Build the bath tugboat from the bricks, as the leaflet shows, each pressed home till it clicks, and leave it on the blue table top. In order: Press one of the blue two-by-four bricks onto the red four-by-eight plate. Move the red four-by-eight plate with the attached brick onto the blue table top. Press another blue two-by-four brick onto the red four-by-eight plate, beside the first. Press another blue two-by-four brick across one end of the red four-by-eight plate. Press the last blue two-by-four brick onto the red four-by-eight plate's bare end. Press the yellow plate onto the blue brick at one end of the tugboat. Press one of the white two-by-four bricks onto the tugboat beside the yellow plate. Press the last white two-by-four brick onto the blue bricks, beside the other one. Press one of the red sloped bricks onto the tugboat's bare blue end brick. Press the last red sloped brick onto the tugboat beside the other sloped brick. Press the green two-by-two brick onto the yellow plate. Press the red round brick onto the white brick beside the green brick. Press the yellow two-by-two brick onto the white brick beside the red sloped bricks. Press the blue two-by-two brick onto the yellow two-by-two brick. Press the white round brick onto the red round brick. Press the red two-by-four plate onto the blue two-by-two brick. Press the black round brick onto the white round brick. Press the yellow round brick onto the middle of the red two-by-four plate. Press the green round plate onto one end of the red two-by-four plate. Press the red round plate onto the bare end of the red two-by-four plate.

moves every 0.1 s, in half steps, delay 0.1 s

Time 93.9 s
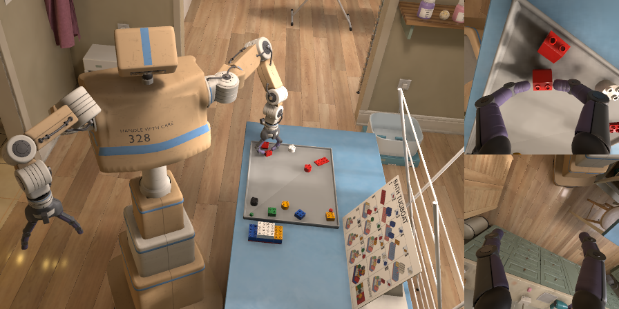C541 R380766465500600500593500537126t500426646i500574647e399691516 L555852659500600500590500544034t500526630i500475631e535735681

hold
Lt500495500i500505500
hold
Li500505500
Lt500502500i500501500
Lt500499498i500505497
hold
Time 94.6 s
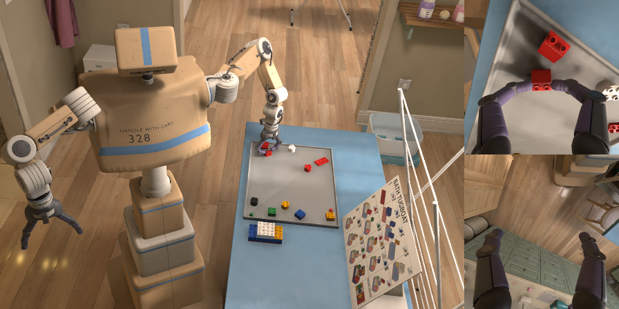C541 R380766465500600500593500537126t500426646i500574647e399691516 L555852659500600500590500544028t500523630i500479631e535735681

L498492502t500497499i500505498
L498484500
L497474490t500497499i500504499
L497462474500494500500t500496499i500506499
L498458448500486500500t500495498i500507498
